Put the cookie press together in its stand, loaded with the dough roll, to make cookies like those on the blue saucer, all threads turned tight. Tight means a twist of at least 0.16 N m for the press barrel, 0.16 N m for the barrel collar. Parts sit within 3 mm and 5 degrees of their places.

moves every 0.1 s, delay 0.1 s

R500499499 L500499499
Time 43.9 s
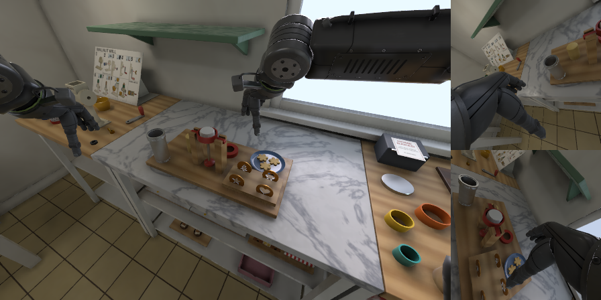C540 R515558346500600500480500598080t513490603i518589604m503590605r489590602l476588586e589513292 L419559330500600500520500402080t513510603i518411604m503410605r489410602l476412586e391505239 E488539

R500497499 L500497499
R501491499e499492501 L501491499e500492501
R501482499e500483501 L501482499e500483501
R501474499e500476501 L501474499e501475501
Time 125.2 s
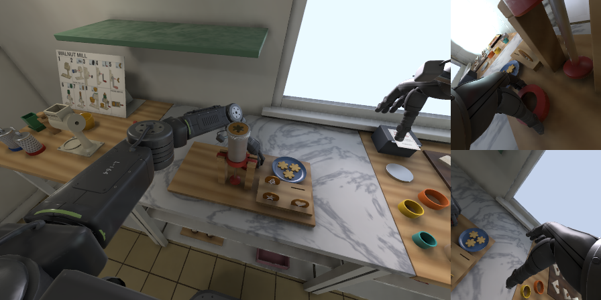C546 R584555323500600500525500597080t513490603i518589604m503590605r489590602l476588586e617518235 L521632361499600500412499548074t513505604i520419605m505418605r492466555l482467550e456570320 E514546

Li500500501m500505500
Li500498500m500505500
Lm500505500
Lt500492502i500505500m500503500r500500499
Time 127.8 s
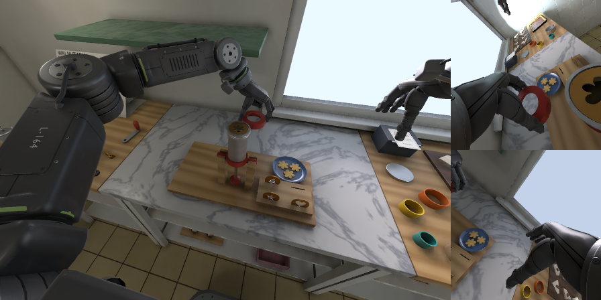C546 R584555323500600500525500597080t513490603i518589604m503590605r489590602l476588586e617518235 L521577361499600500400499494067t513504605i520424606m505424605r491464547l482465543e437537320 E514546

L489444483500472499500
L482455473500469500500
L476471462500467500500
L473484457500467500500e469462467
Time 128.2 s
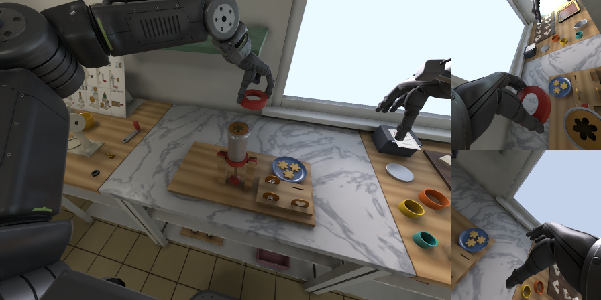C546 R584555323500600500525500597080t513490603i518589604m503590605r489590602l476588586e617518235 L517558354500600500409500459067t513504605i520424606m505424605r491464547l481465543e431521313 E514546

L475497459499471499500e474470470
L479506466499476500500
L486516478499485500500
L493521489
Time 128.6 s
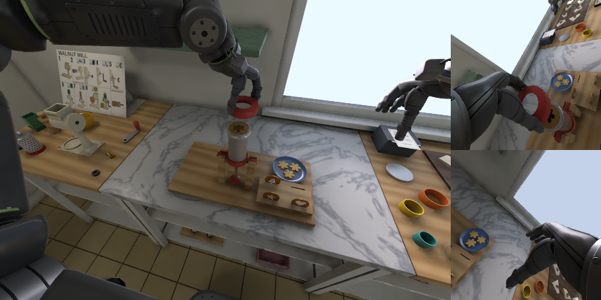C546 R585555323500600500525500597080t513490603i518589604m503590605r489590602l476588586e617518235 L509556342500600501426501433067t513504605i520424606m505424605r491464547l481465543e420509302 E514546

L498517497
L499509499
hold
hold
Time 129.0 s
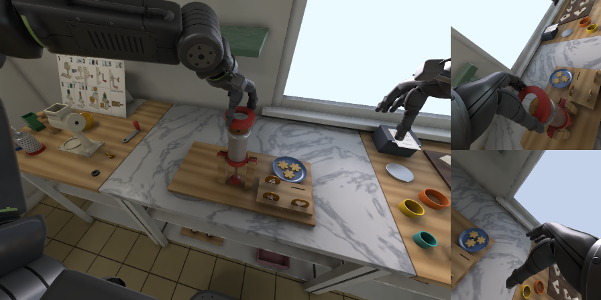C546 R584555323500600500525500597080t513490603i518589604m503590605r489590602l476588586e617518235 L508562340500600500430500428067t513504605i520424606m505424605r491464547l481465543e419509301 E514546

Lt501479502m500512499r500499500
L499500499
L500505499
L499510499
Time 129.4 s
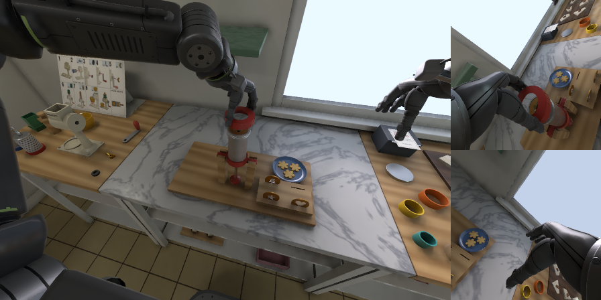C546 R584555323500600500525500597080t513490603i518589604m503590605r489590602l476588586e617518235 L508563340500600500430500428067t513504605i520424606m505424605r491464547l482465543e419509301 E514546

L499513499
L499513499
hold
hold
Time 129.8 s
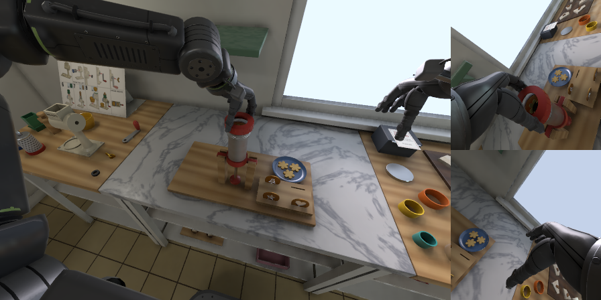C546 R584555323500600500525500597080t513490603i518589604m503590605r489590602l476588586e617518235 L508567340500600500430500428067t513504605i520424606m505424605r491464547l482465543e419511302 E514546

L499500499
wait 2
L499500499
L499501499
L499503499
L499505499e503499501
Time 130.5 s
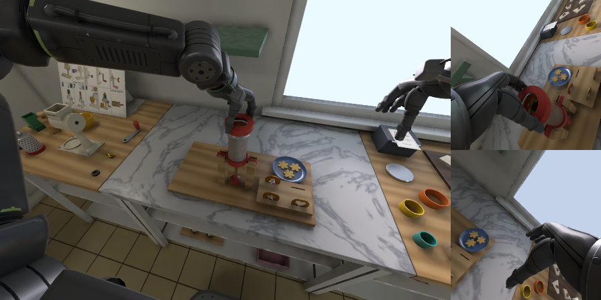C546 R584555323500600500525500597080t513490603i518589604m503590605r489590602l476588586e617518235 L508568340500600500430500428067t513504605i520424606m505424605r491464547l482465543e419511303 E514546

L500507499
L500507499
hold
L499502499
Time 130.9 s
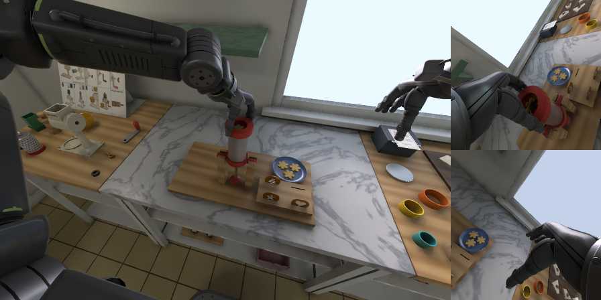C546 R584555323500600500525500597080t513490603i518589604m503590605r489590602l476588586e617518235 L508570340500600500430500428067t513504605i520424606m505424605r491464547l482465543e420511303 E514546

hold
hold
L499501499500510500500t501467501i499517499m500518497
L500501499500522500500t501462500i498520499m500520497
L500501499500533500500t502460498i498521498m500521496
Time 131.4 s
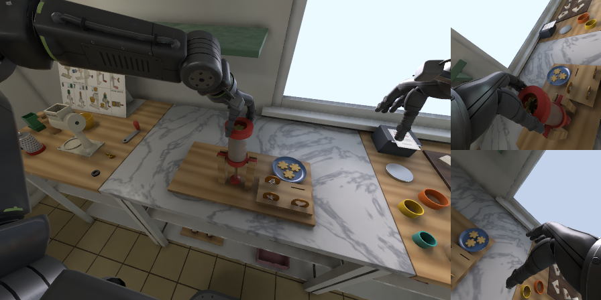C546 R584555323500600500525500597080t513490603i518589604m503590605r489590602l476588586e617518235 L508571340500600500428500431067t513504605i520424606m505424605r491464547l482465543e419512303 E514546

L500501499500539500500
L500501498500544500500
L501501498500548500500e504532517
L501501498500551500500
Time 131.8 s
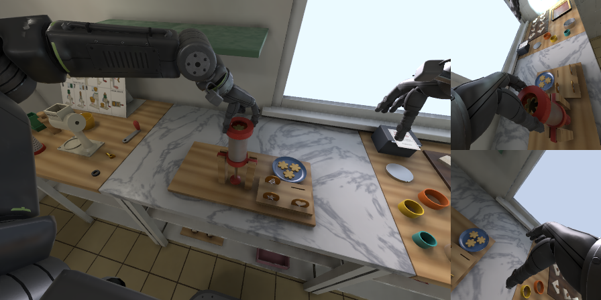C546 R585555323500600500525500597080t513490603i518589604m503590605r489590602l476588586e617518235 L508571339499600500405499469066t513504605i519425606m505425605r491464547l482465543e416522308 E514546

L501501498500553499500
L500501498499549499500
L500501498499543500500t500470501i499515500m500515498e527517515
L500500498500528500500t499490502i500505501m500505500
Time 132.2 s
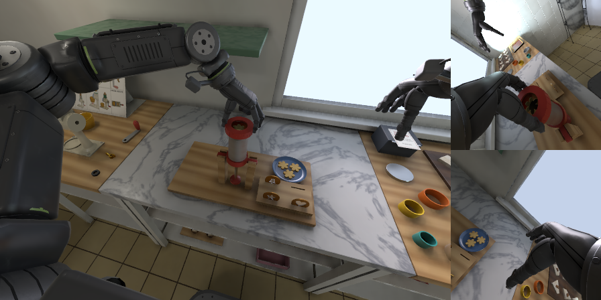C546 R585555323500600500525500597080t513490603i518589604m503590605r489590602l476588586e617518235 L508571339500600501403499523066t514504605i519425605m505425605r491464547l482465543e422532314 E514546

L500500498500515500500t499500500i500499500m500499500
L500500498500505500500t499500500m500498500
L500499499500500500500t499500500i500498500m500498500
L500495499t499500500i500498500m500498500
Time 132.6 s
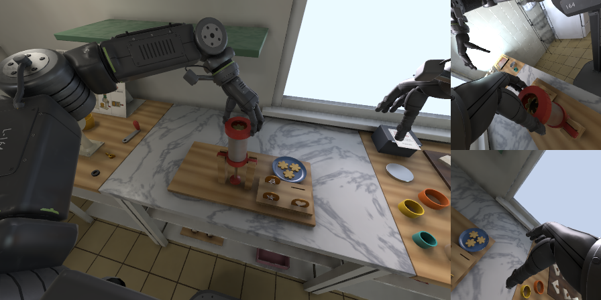C546 R584555323500600500525500597080t513490603i518589604m503590605r489590602l476588586e617518235 L508571339500600500415500553071t514507604i520423606m505424605r491464547l482465543e426534317 E514546

L500491499500496500500t500501500i500493500m500493500r500501501l500501501
L499489499500483500500t499502499i500492500m500489500r500500503l500500502
L498491499500468500500r500501504l500501503e480485488
L498494499500453500500t499502499i500496499l501502505e474477482
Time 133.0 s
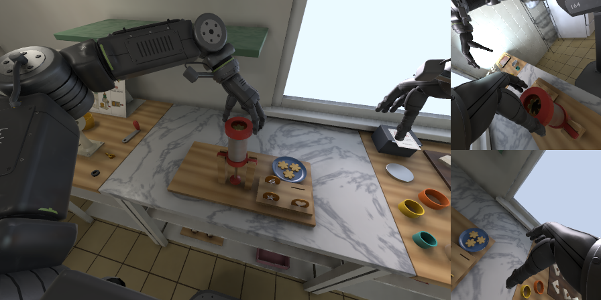C546 R584555323500600500525500597080t513490603i518589604m503590605r489590602l476588586e617518235 L508568339500600500411500546079t513508604i520416606m505417606r491464548l481465544e425533316 E514546

L498497499500444500500r500502504
L498498499500442499500r500501504l500500502
L499498499500444499500r500501503l500500501e493461477
L499498498500447499500l500500501
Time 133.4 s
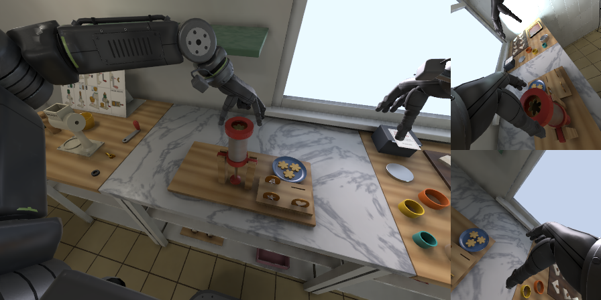C546 R584555323500600500525500597080t513490603i518589604m503590605r489590602l476588586e617518235 L508567339499600500401499484080t513510603i520412605m505412605r491466553l482467548e417523309 E514546

L500499498500448499500r500500501
L500499499501445499500
L499499500501443500500l501500501e539458483
L499500500501445500500
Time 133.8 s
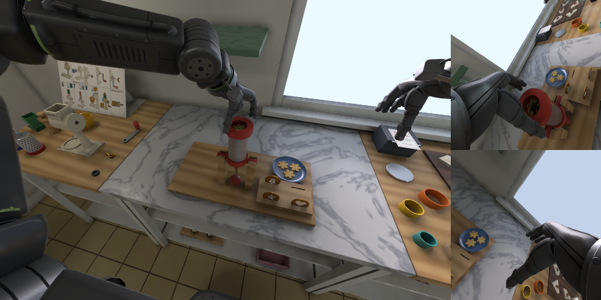C546 R585555323500600500525500597080t513490603i518589604m503590605r489590602l476588586e617518235 L508567339500600499426499433080t512510603i520412605m505412605r491466555l482467549e421508301 E514546

L499502500501451500500m501500500e539481496
L499506500501467500500
L499509500500482500500t500492502i500504501m500502500
L498509499t500490502i500507501m500504500
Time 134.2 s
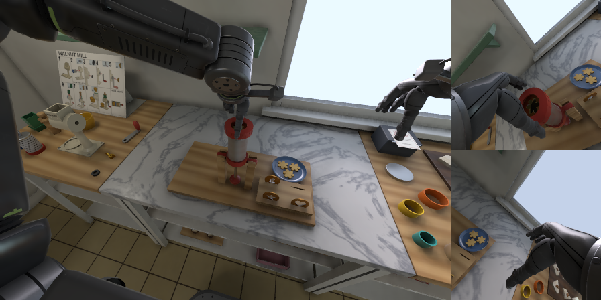C546 R584555323500600500525500597080t513490603i518589604m503590605r489590602l476588586e617518235 L508568339500600500485500401080t512510603i520412605m505412605r491466555l482467550e433500299 E514546

L498506498500499500500t500491501m500505500
Li500504500m500505500
L499500499500500500500t500502500i500499500m500505500
Lm500505500
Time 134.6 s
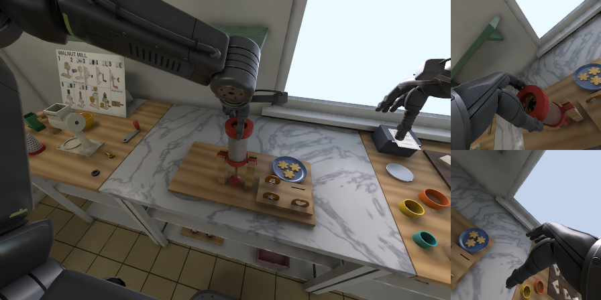C546 R584555323500600500525500597080t513490603i518589604m503590605r489590602l476588586e617518235 L508570339500600500490500400071t513502604i520418606m505417605r491466555l482467550e435500299 E514546

L499500500500503500500m500505500
L499500499500517500500t500491501i500503500m500503500
L499500498500533500500t501474500i499512501m500509499r500500498l500500498
L499500499500547500500t502461496i499519501m500517498
